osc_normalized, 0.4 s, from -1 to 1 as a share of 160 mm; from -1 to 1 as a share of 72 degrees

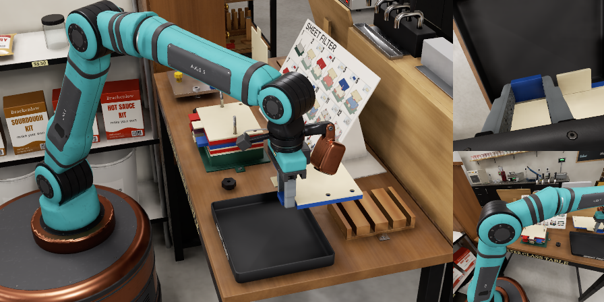R 429 -743 126, 0 0 -100, 18 98 0, 35. Camera -73 -1692 897, 31 79 -52, 92 -39 -4

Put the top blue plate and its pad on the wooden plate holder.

[0.443, -0.142, -0.201, 0.000, 0.000, 0.000, 0.99]
